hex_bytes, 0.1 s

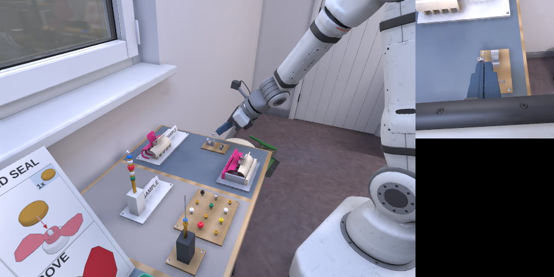R 58 432 746, -64 73 22, 35 3 94, 0. Base. Camera 517, 2 53 85, 100 -3 0

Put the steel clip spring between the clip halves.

7F27DA7DE81379D817FFF800800800
